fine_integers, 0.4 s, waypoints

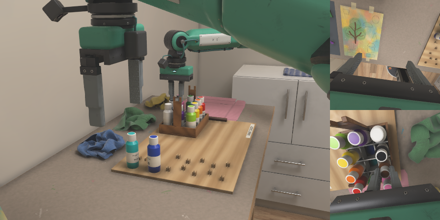R 648 -243 928, 0 0 -100, 100 0 0, 23. L 509 408 1100, 0 0 -100, 0 -100 0, 110. Base. Camera 264 827 1242, 35 -89 -30, -93 -37 -1
64770,-24300,92821,22176,22225,34,2253,50935,40764,109957,31399,14,-34,11000,0,0,0

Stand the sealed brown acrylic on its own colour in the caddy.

64779,-24227,92836,22175,22223,27,3753,50947,40780,109939,31405,14,-22,11000,8,15,0
